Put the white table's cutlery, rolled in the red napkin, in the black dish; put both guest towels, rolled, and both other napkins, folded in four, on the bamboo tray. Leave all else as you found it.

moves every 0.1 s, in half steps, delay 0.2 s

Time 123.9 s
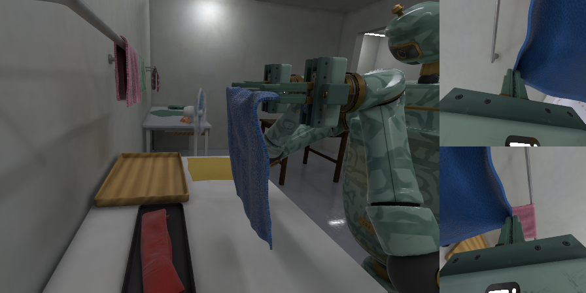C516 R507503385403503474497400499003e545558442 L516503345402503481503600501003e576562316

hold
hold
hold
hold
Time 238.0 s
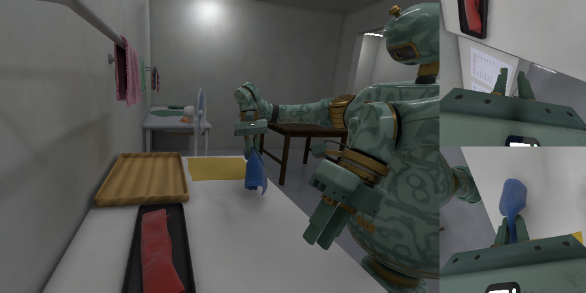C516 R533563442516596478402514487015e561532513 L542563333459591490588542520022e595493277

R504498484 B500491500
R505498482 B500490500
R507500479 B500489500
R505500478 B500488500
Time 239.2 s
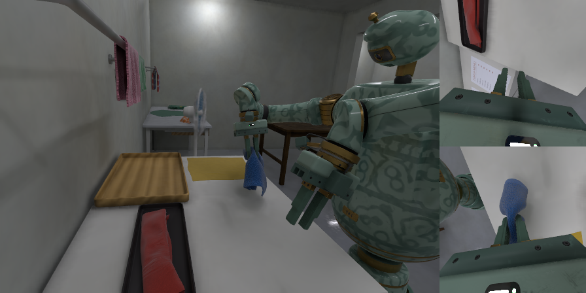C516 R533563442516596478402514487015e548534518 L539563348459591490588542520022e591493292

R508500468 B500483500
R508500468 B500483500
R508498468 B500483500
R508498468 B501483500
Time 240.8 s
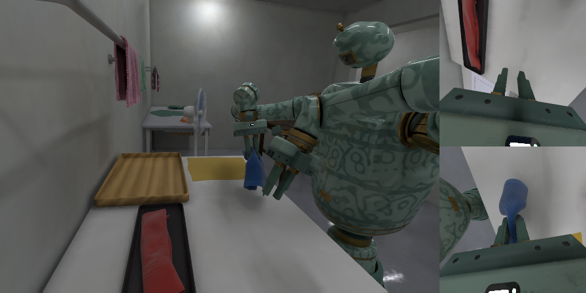C516 R533563442517596478402514486015e528536522 L532564376459591490588542521022e585493320

R508500473 B500486500
R508498477 B500487500
R505498478 B500488500
R505500478 B500488500
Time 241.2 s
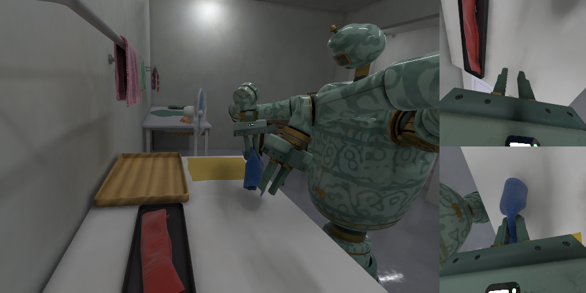C516 R533563442517596478402514486015e525536522 L531563382459591490588542520022e583493326

R507500479 B500489500
R505498482 B500490500
R505498482 B500491500
R504498484 B500492500
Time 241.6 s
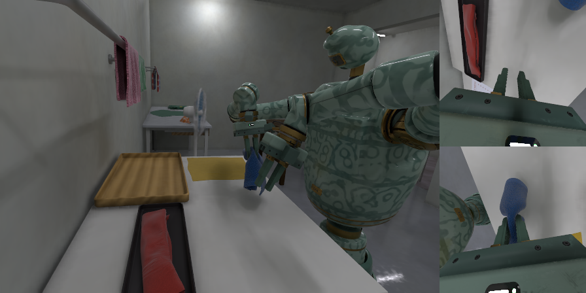C516 R533563442517596478402514486015e523535522 L530563387459591490588542520022e582493331

R503498486 B500493500
R504500489 B500494500
R503500490 B500495500
R504498493 B500496500
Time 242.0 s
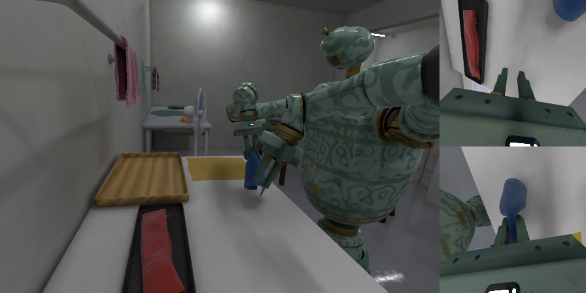C516 R533563442517596478402514486015e522535522 L529563390459591490588542520022e582493334

R504498493 B500496500
hold
R501500498
hold
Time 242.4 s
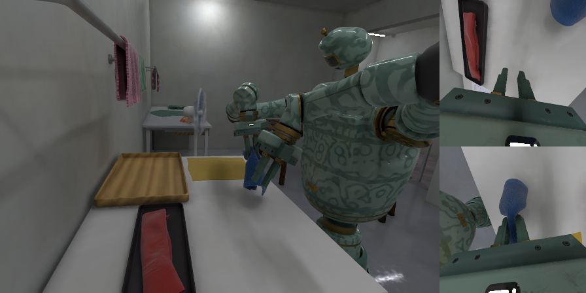C516 R533563442517596478402514486015e521535523 L529563392459591490588542520022e581493335

hold
hold
hold
hold
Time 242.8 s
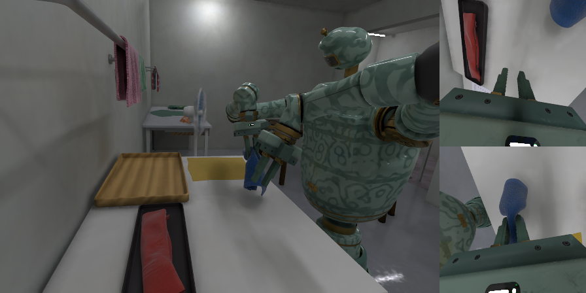C516 R533563442517596478402514486015e521535522 L529563392459591490588542520022e581493335

hold
hold
hold
hold
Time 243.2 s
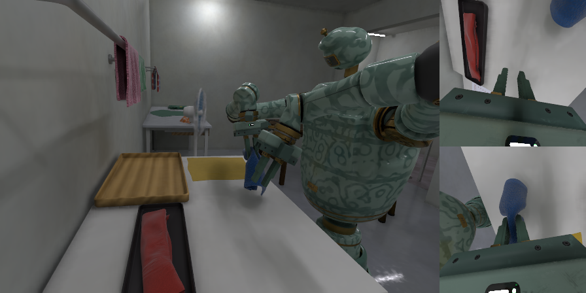C516 R533563442517596478402514486015e521535522 L529563392459591490588542520022e581493335

hold
hold
hold
hold
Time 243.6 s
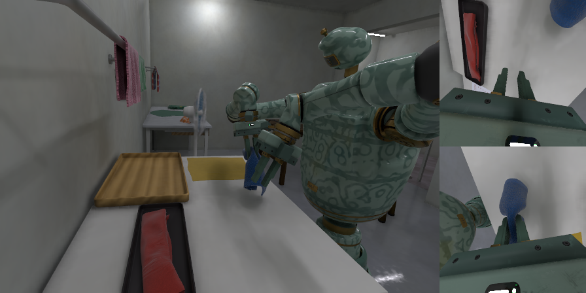C516 R533563442517596478402514486015e521535522 L529563392459591490588542520022e581493335

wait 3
R499514497501498503500
R497530496503496504500
R493544492504494505500
R488552489505494507500
R482552488505494507500
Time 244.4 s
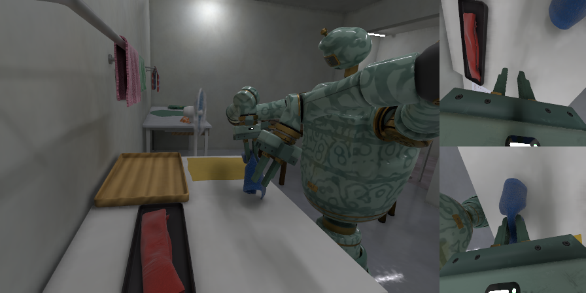C516 R532569441515597480402512484015e522539521 L529563392459591490588542520022e581493335

R476546489505496507500
R474540488505496507500e507528479
R473540487505496507500e508528477
R473538487506496506500e507524479
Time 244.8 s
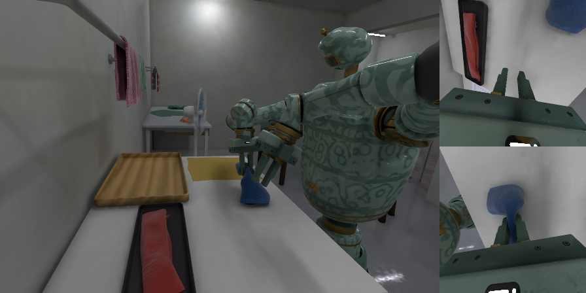C516 R527580438511598485402508481015e524545517 L529563392459591490588542520022e581493335

R470534488503498506500
R468530487503498506500
R466526488503498506500
R466524488502498508500
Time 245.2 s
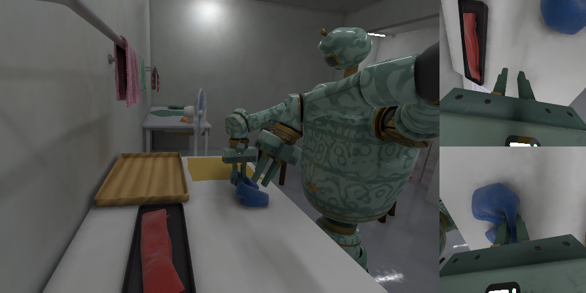C516 R520588435507599488402505479015e525549512 L529563392459591490588542520022e581493335

R465522490501498507500
R466520491
R468516492501500503500
R468512492501500503500
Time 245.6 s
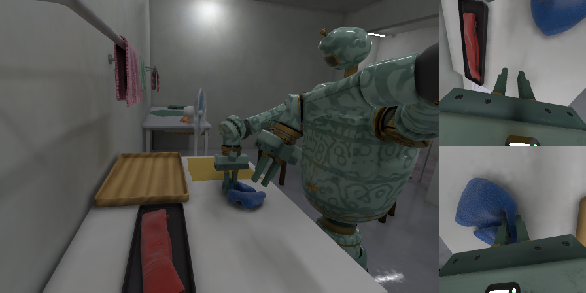C516 R512593432504599489403501478015e526552508 L529563392459591490588542520022e581493335

R470508493
R477506496
R483504498
hold
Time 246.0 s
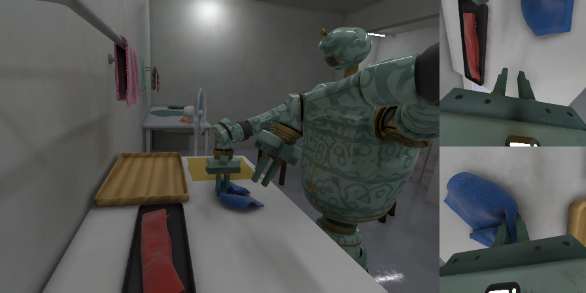C516 R506595431503599490403501478015e527552505 L529563392459591490588542520022e581493335

hold
R500502500
hold
R500504500499500502535
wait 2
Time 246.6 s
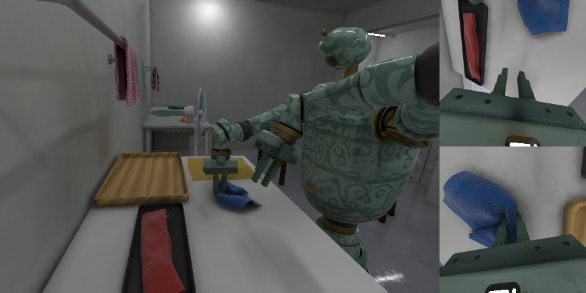C516 R505595430503599490403500478015e527552504 L529563392459591490588542520022e581493335

hold
R502498501
hold
hold
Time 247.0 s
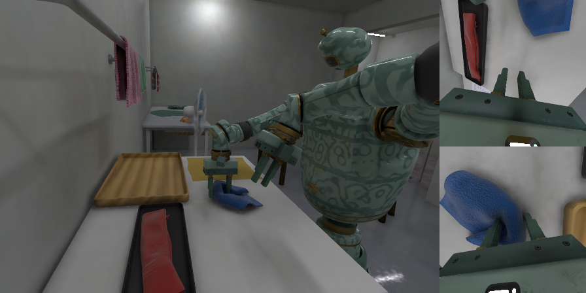C516 R505595431502599489403500478050e527552504 L529563392459591490588542520022e581493335

hold
R504484502
R504468505
R508454511
R513444518e489472517
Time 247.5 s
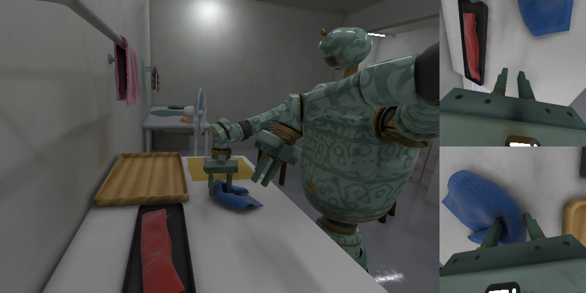C516 R505592431502599489403500478050e526550505 L528563392459591490588542520022e581493335

R519442524
R524444527498500499500
R526448532
R526450535498500499500
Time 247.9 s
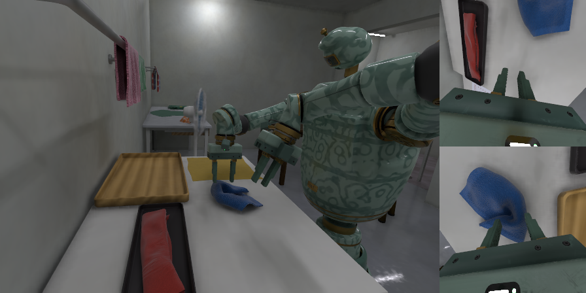C516 R509580436502599489403499478050e523544511 L529563392459591490588542520022e581493335

R528450536496500498500
R527450533
R523460529499500497500
R516472520
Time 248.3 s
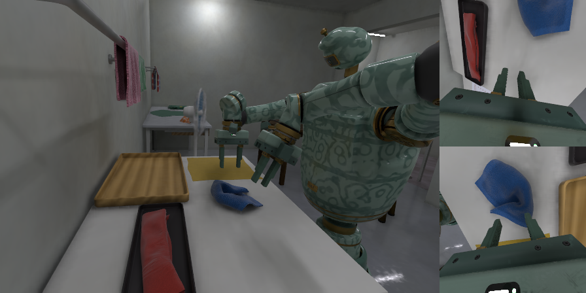C516 R514569443502599487402499478050e522536520 L529563392459591490588542520022e581493335

R509484509
hold
hold
R502500501
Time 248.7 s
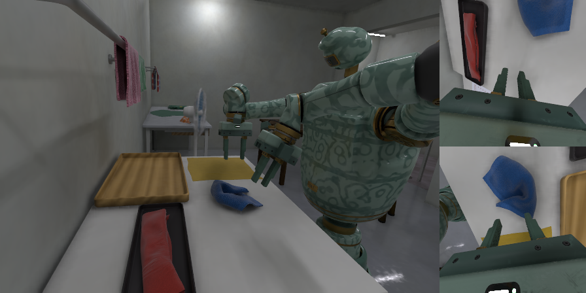C516 R517566446503599487402500478050e521533523 L529563392459591490588542520022e581493335

R502500501500502500497 L502500501500500500512
R503502499500508500500 L504500502502500496500
R505506498500516500500 L504502505506498494500
R508510498500526500500e500504500 L506504506509496491500
R510512499503534499500e501504498 L510506508510496490500
